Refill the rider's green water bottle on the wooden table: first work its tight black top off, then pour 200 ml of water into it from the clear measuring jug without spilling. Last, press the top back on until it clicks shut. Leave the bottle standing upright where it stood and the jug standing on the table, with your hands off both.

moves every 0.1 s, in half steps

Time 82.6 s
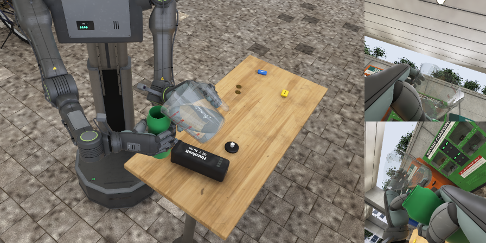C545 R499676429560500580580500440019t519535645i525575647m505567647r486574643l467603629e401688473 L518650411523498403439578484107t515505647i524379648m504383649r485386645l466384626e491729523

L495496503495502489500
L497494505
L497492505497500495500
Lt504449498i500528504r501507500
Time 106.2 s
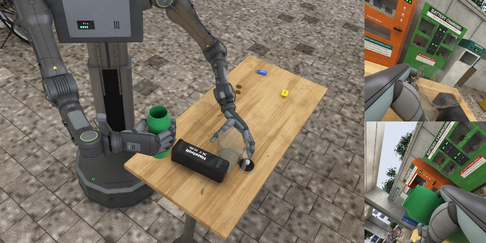C545 R499676429560500580580500440019t519534645i525575647m505567647r485574643l467596629e401688473 L565742460465550421409500541114t514525642i526364644m505358647r484361640l464370618e554716599

Lt503480506i499515506m500520503r501517505l503509506
Rl500498501 Lt503479506i499516506m500522502r501519505l503511506
Li499509503
Lt502494503i499505502r501506500l501503502
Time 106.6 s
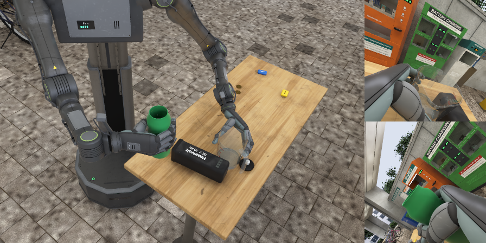C545 R499676429560500580580500440019t519534645i525575647m505567647r485574643l467597629e401688473 L565742460465550421409500541114t516511646i525373647m505379649r485379645l467384626e554716599

Rl500499500 Lm500501500r500504500l500501501
Lt502477504i500517505m500506501r500505500
Lt502454503i499530507m500510501
Lt502439498i499539507m500515501
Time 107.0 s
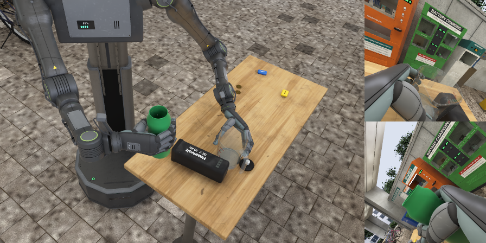C545 R499676429560500580580500440019t519534645i525575647m505567647r485574643l467597629e401688473 L565742460465550421409500541109t517504648i525374647m505380649r485384645l467385627e554716599

Lm500516500
Lt503450497i499536505m500518500r500501500
Li499533505r500508501
hold
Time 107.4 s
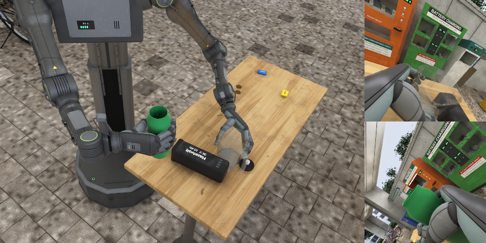C545 R499676429560500580580500440019t519534645i525575647m505567647r485574643l467597629e401688473 L565742460465550421409500541105t516502648i525377648m505381649r485385645l467386627e554716599

hold
L499488502i499532505
L499478504
L499462506
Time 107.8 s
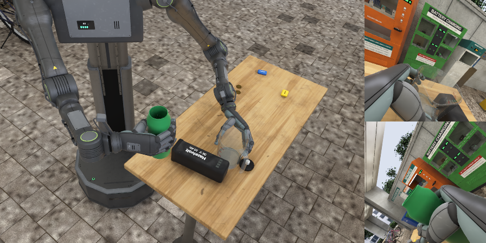C545 R499676429560500580580500440019t519534645i525575647m505567647r485574643l467597629e401688473 L565741460465550421409500541106t516502648i525377648m504381649r485386645l467386627e554716599

L499448513
L502440524500494500500
L503442536502486500500
L506454552504474501500
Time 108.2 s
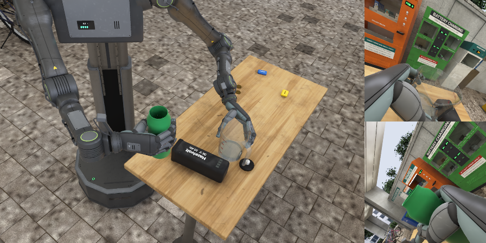C545 R499676429560500580580500440019t519534645i525575647m505567647r485574643l467597629e401688473 L566732463467551420407499538106t516502648i525377648m504381649r485386645l467386627e560710602

L507466564506464501500
L511478571506458501500
L516486574506454499500
L520492573504454499500
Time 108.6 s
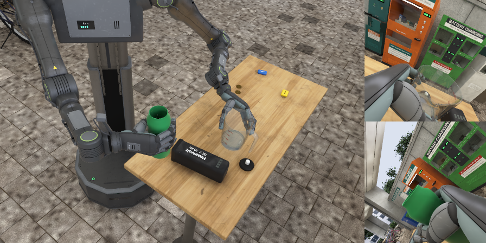C545 R499676429560500580580500440019t519534645i525575647m505567647r485574643l467597629e401688473 L569728474486554417401498516106t516502648i525377648m504381649r485386645l467386627e559709608

L521496571504452499500
L523500571502452500500
L524502568500452498500
L524504568500452498500
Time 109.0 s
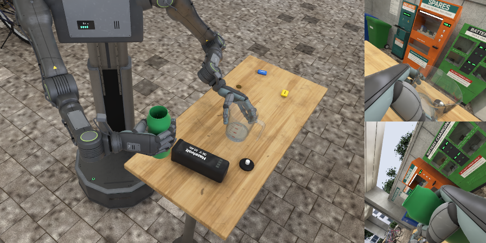C545 R499676429560500580580500440019t519534645i525575647m505567647r485574643l467597629e401688473 L574728486509555417401498488106t516502648i525377648m504381649r485386645l467386627e552714611

L524504568498452499500
L524502568497450497500
L524504566497450497500
L522504565497450497500
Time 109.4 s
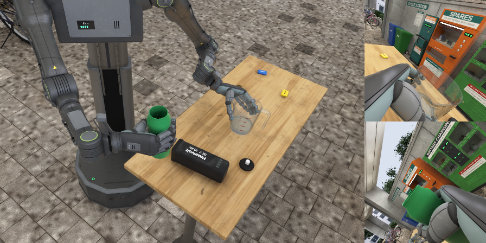C545 R499676429560500580580500440019t519534645i525575647m505567647r485574643l467597629e401688473 L581729499536554424410499457106t516502648i525377648m504381649r485386645l467386627e544719611

L522506565497452497500t502451497
L520510565497452497500
L520514565497452497500
L516520560497454495500
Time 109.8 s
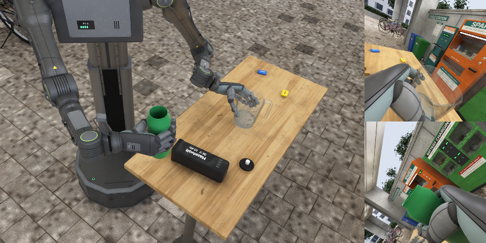C545 R499676429560500580580500440019t519534645i525575647m505567647r485574643l467597629e401688473 L585731509554552434423500436106t515502648i525377648m504381649r484386645l467386627e538724609

L513524553497458497500
L509530539499468496500
L504534526500480498500
L502534516500490498500
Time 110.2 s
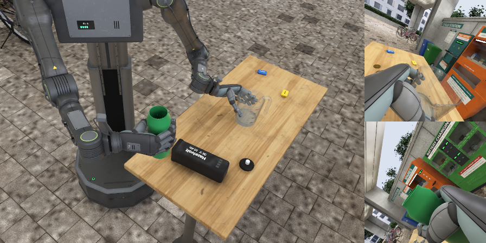C545 R499676429560500580580500440019t519534645i525575647m505567647r485574643l467597629e401688473 L588736516567550446437500422106t515502648i525377648m504381649r484386645l467386627e533728606

L498532509
L497524505
L497516503
hold
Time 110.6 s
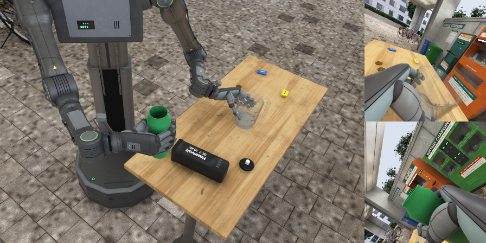C545 R499676429560500580580500440019t519534645i525575647m505567647r485574643l467597629e401688473 L589741517568550447438500421106t515502648i525377648m504381649r484386645l467386627e530729607

hold
L497498503
hold
hold
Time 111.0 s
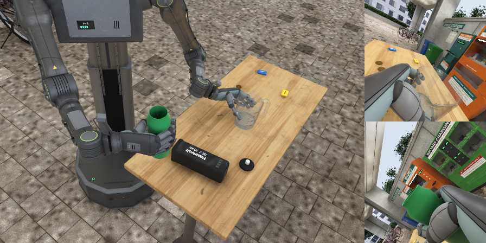C545 R499676429560500580580500440019t519534645i525575647m505567647r485574643l467597629e401688473 L588742517568550447438500421106t515502648i525377648m504381649r484386645l467386627e529729607

Lt495511498i502486494m500483497r499486498l498491495
Rt502537487r500497500 Lt494519495m500480496r499480495l498492496
Lt494518495i503485494m500480496r499480495l498492496
L499498502t496521491i502485492m500486497r499485495l498493496
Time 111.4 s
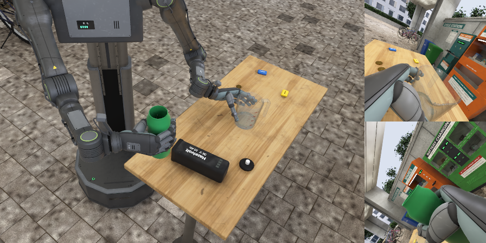C545 R499676429560500580580500440019t519534645i525575647m505567647r485575644l467597629e401688473 L588742517568550447438500421114t509520643i527361642m504361645r483366641l466378623e529729607

Rr500495499 Lt499512494i500495498m500494500r500493499l498492495
Lt501504498i499501501m500499501r500496500l498492495
L498498500t502497501i499505503
Lt501496503
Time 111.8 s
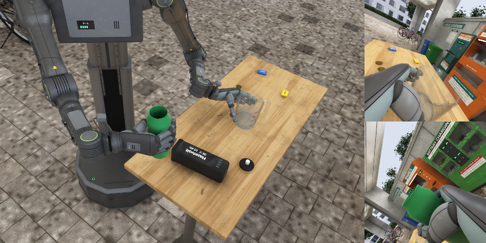C545 R499676429560500580580500440019t519534645i525575647m505567647r485575644l467597629e401688473 L589742517568550447438500421114t510526640i527361642m504358646r483360640l464370618e529729607

Lt501497502i500502501r500501500
hold
hold
L488494509
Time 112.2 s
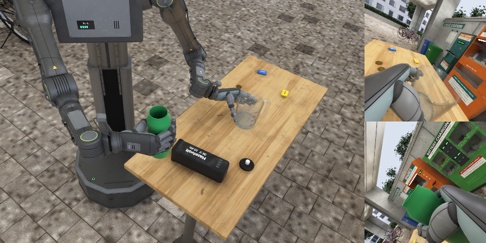C545 R499676429560500580580500440019t519534645i525575647m505567647r485575644l467597629e401688473 L589742517568550447438500421114t510524642i527362642m504358646r483361640l463370618e529729607

L477492518m501500500
L458486533
L441480547
L424472559
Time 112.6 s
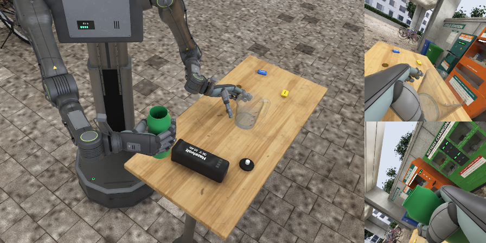C545 R500676429560500580580500440019t519534645i525575647m505567647r485575644l467597629e401688473 L583740521568550447438500421114t510524642i527362642m505358646r483361640l463370618e524731611

L413466566500500500500
L409464557500502502500
L414468543503504503500
L440478525
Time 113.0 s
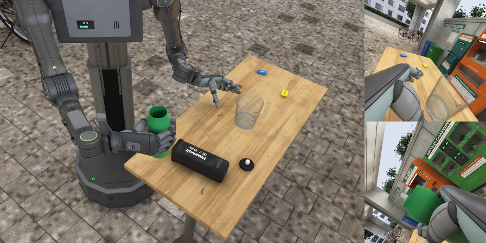C545 R499676429560500580580500440019t519534645i525575647m505567647r485575644l467597629e401687473 L567734531567552446437500422114t510524642i527362642m505358646r483361640l463370618e505733618

L468488512
hold
hold
hold
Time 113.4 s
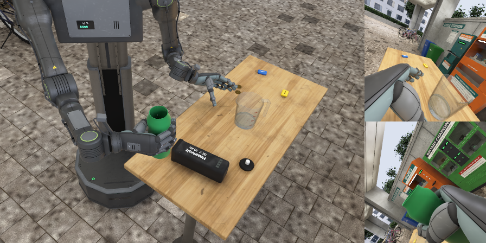C545 R500676429560500580580500440019t519534645i525575647m505567647r485575644l467597629e401687473 L565734532566552446437500422114t510524642i527362642m505358646r483361640l463370618e499734619

hold
hold
hold
L496498501
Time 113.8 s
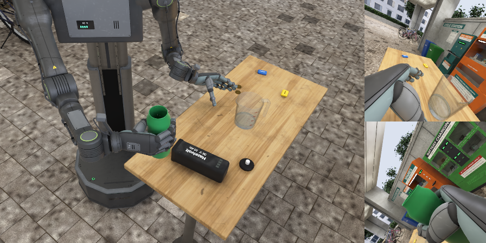C545 R499676429560500580580500440019t519534645i525575647m505567647r485575644l467597629e401687473 L565734532566552446437500422114t510524642i527362642m505358646r483361640l463370618e498734619

hold
hold
L497498503
hold
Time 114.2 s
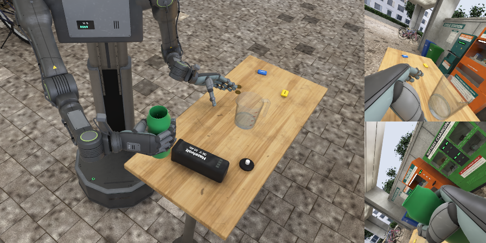C545 R499676429560500580580500440019t519534645i525575647m505567647r485575644l467597629e401687473 L564734532566552446437500422114t510524642i527362642m505358646r483361640l463370618e498734619

hold
L471506482504510507500t507481506i498521507m500521503r502517505l503510506
L448514461508520517500t507480506i498522507m500524503r502521505l503512507
L427522437514528523500t506483505i499518505m500523502r501521503l503513507
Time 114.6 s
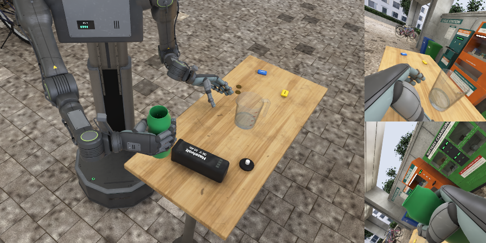C545 R500676429560500580580500440019t519534645i525575647m505567647r485575644l467597629e401687473 L559736528559557444432499427109t517507647i525381649m505379649r485379645l466380624e494735617

L426526423516532525500t502494501m500504500r500506500l501506503
Rr501494499 L432528411518534523500t501487502i500507501m500500501r500504500l501504502
L442528405518536523500t500501500i500501500m500502500
L458526401519538520500t500501500i500501500m500501500
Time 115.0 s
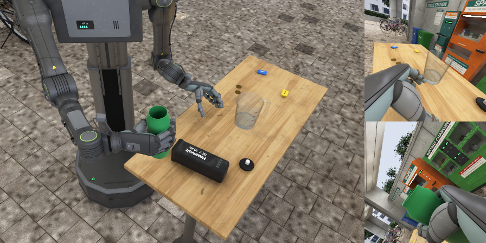C545 R499676429560500580580500440019t519534645i525575647m505567647r485575644l467597629e401687473 L548741515542569441421496439095t518498649i525387650m505382650r485384645l467385626e485739606

L472522398521538518500t500488501i500506501m500505500
L490516396522538513500t500502499i500500499m500501500l500497499
L506510394523538509500t500501500i500501500l500499500
L523504396524540505500t500492500i500505500m500504500l500501500
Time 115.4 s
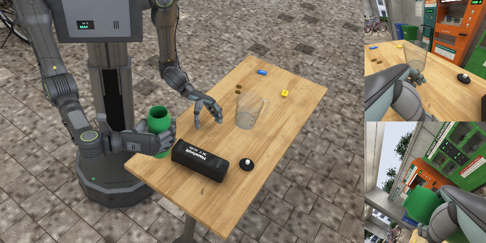C545 R499676429560500580580500440019t519534645i525575647m505567647r485575644l467597629e401687473 L545746494521580444408496460095t518500649i525388649m505385649r485385645l467384626e496742591

L534498399525540502500t500503499i500498500m500501500l500502501
L546494407527538500500t500505499
L554490415527536500500
L560486422526536498500
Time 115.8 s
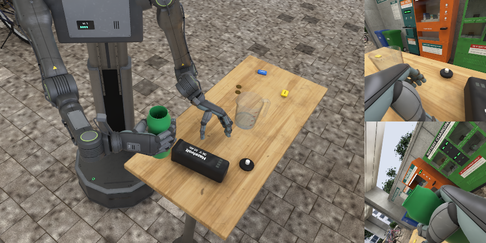C545 R499676429560500580580500440019t519534645i525575647m505567647r485575644l467597629e401688473 L552746478509589455402500481098t518502648i525387649m505386649r485385645l467385626e518738577

L565484427528536497500
L566482431528536495500
L569482434530534495500
L568484439530534495500
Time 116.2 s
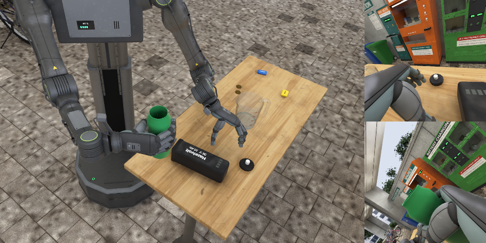C545 R499676429560500580580500440019t519534645i525575647m505567647r485575644l467597629e401688473 L564744466503595470400504503098t518502648i525386649m505386649r485385645l467385627e538729565

L569486443530534495500
Rt501537487r500493498 L568490447530534497500
L566494449528534497500
L563498452528532497500
